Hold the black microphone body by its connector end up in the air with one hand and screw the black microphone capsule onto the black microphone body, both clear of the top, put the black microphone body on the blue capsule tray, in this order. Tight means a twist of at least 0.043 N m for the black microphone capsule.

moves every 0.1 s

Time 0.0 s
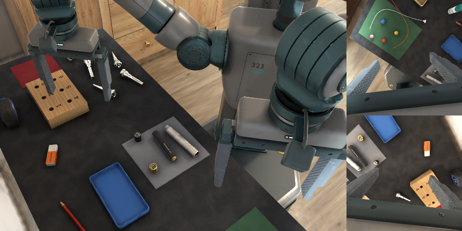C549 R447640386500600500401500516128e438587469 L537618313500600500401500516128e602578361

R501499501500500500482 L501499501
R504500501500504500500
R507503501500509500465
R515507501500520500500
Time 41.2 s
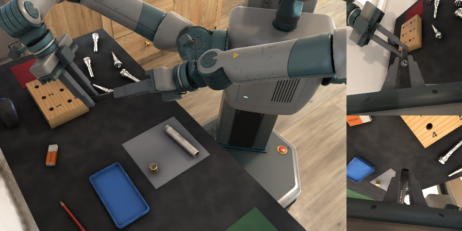C549 R450660399548587489523500597019e426621489 L468648395415549521552568551019e600580359

L502499501440534513500
L501499501440534513500
L501499501440534513500
L501499500441534513500
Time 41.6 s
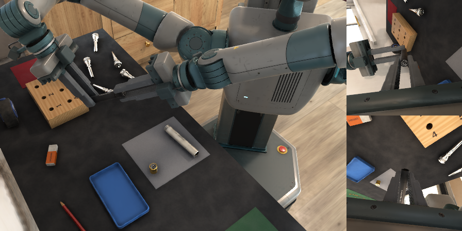C549 R450660399548587489523500597019e426621489 L468648395415549520545586476019e600577364

L501499500441534514500
L501499500441534514500
L501499501440534514500
L501498501440534513500
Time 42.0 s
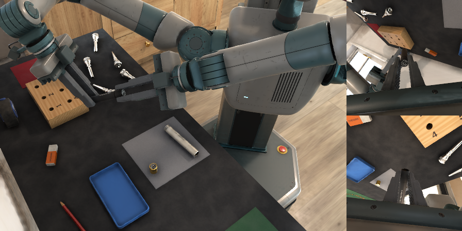C549 R450660399548587489523499597019e426621489 L468648395415549520510553416019e599576365

L501498501440534513500
L501498501441534513500
L501499501441534513500
L501499501440534513500
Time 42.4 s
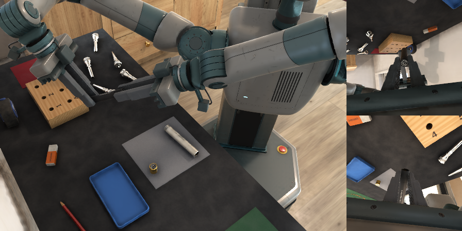C549 R450660399548587489523500597019e426621489 L468648395415549520475497403019e599574367

L501499501440535513500
L501499501440535513500
R501499501500500501500 L501499501441534513500
L501499501441534513500
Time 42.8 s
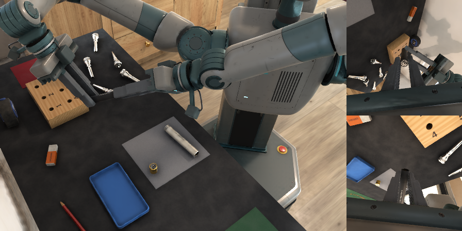C549 R450660399548587489523500597019e426621489 L468648395415549520448430451019e598572369

L502499501440534513500
L501499501440534513500
L501499501440534513500
L501499501450528510500
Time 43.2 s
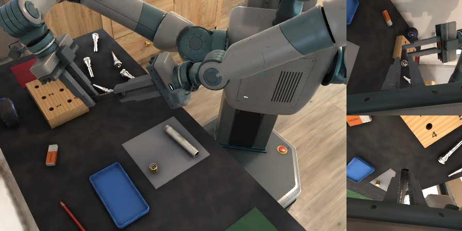C549 R450660399548587489523500597019e426621489 L468648395415548520457414526019e597569374

L502499501468518506500
hold
L502499501495503501500
hold
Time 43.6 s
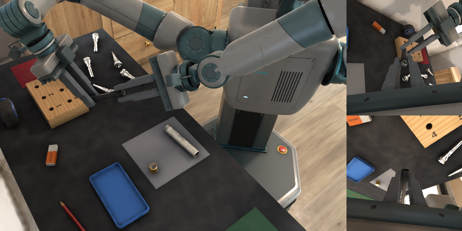C549 R450660399548587489523500597019e426621489 L468648395415549520469423555019e596568378

hold
L501499501500500500510
hold
L501499501503498499500
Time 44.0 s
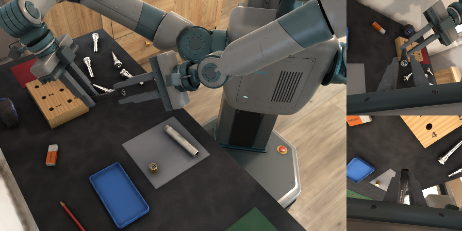C549 R450660399548587489523500597019e426621489 L468648395415549520469423555029e596568378

L501499501519489496500
L501499501537479492500
L502499501551471489500
L502500501557468488500
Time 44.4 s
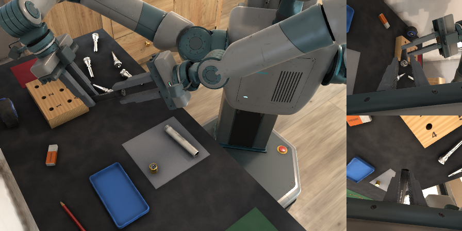C549 R450660400548587489523500597019e426621489 L468648395415549520458414530029e598570373

L502499501559467487500
L501499501559466487500
L501499501560466487500
L501499501560466487500
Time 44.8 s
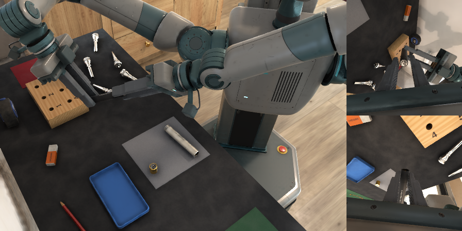C549 R450660399548587489523500597019e426621489 L468648395415549520448432448029e599573369

L501499501560466488500
L501499501559466487500
L501499501559466487500
L501499501559466487500
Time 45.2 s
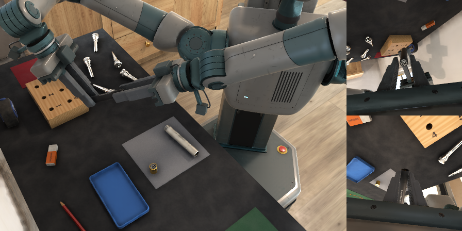C549 R450660399548587489523500597019e426621489 L468648395415549521468483407029e599574367

L501499501559466487500
L502499501560466487500
L502499501560466487500
L501499501560466487500
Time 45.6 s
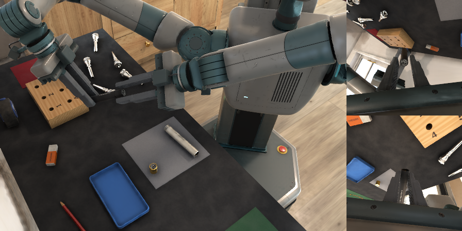C549 R450660399548587489523500597019e426621489 L468648395415549521512556418029e599576365

L501499501559466487500
L501499501559466487500
L501499501559466487500
L501499500559465487500
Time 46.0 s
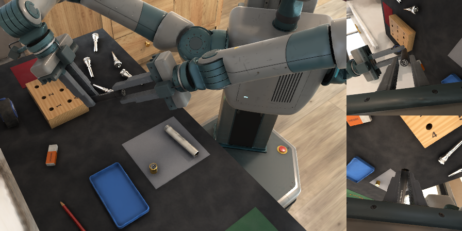C549 R450660399548587489523500597019e426621489 L468648395415549521542586472029e600578362

L501499500559466487500
L501499501560466487500
L501499501560466487500
L501499501560466487500
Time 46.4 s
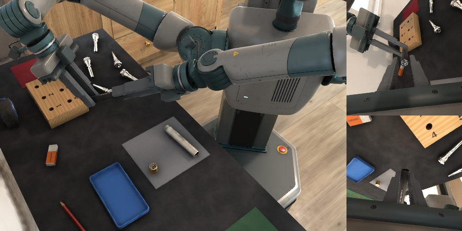C549 R450660399548587489523500597019e426621489 L468648395415549520551566555029e600581359

L502499502559466487500
L502500501559466487500
L502500501559466487500e499542468
L502500501560466487500
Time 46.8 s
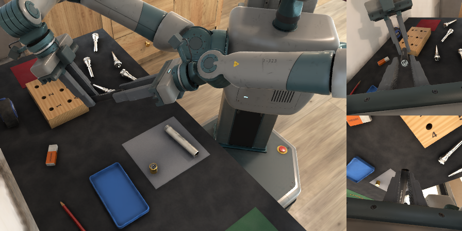C549 R450660399548587489523500597019e426621489 L468648395415549520526506596029e601592349

L502499501560466487500e497545472
L501499501560466487500
L501499501560466488500e494544479
L501499501557468488500
